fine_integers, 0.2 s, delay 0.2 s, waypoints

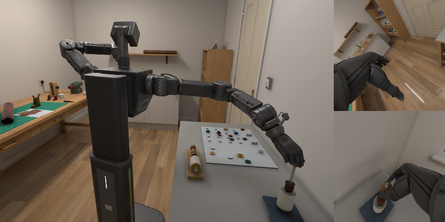R -85 -815 239, 22 -38 -90, -85 -52 1, 18, tips 14 17 104, 12 57 105, 6 37 57, -8 35 51, -18 34 46. L 443 264 433, 0 0 -100, -100 0 0, 81, tips 13 10 103, 18 -89 104, 3 -89 105, -11 -90 102, -24 -88 86. Base. Camera -818 -605 626, 88 36 -31, 38 -92 2
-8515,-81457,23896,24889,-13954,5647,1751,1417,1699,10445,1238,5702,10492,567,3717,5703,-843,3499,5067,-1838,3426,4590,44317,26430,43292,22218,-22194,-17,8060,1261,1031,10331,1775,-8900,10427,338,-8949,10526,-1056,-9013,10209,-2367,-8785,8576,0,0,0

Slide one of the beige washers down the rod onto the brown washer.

-8491,-81508,16207,24956,-14053,5719,340,1415,2202,10366,1369,5183,10357,558,3634,5717,-793,3449,5111,-1811,3427,4600,44309,26426,43293,22223,-22192,6,8060,1260,1028,10332,1775,-8898,10428,338,-8947,10526,-1057,-9014,10208,-2368,-8784,8577,-17,-12,-3
